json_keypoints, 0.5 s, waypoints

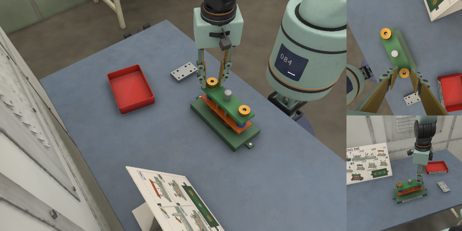R 500 -54 156, -1 0 -100, 84 -55 -1, 46. Base. Camera 929 376 790, -31 -50 -81, -81 59 -6
{"arm": {"points": [500.3, -54.2, 276.5, 472.0, -36.2, 156.7, 527.1, -72.1, 156.3]}, "base": [0.0, 0.0, 0.000]}

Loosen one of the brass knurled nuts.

{"arm": {"points": [500.1, -54.9, 276.2, 486.4, -24.3, 156.4, 512.6, -84.5, 156.1]}}
